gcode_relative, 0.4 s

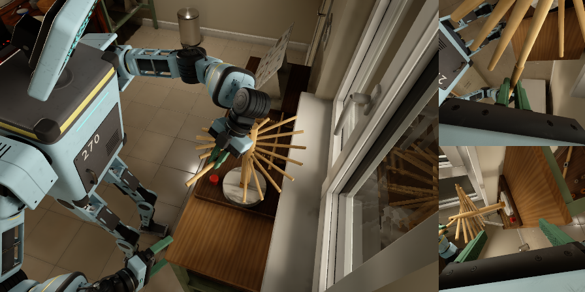R 404 -249 958, 42 83 -37, -17 -33 -93, 110. L 503 -31 1178, -37 -35 -86, 86 -48 -18, 11. Base. Camera 642 -460 1815, -17 60 -78, 96 27 -1

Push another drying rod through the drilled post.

T2 G91 G1 X25.4 Y46.7 Z-1.3 A0.0 B0.0 C0.0 S0.4
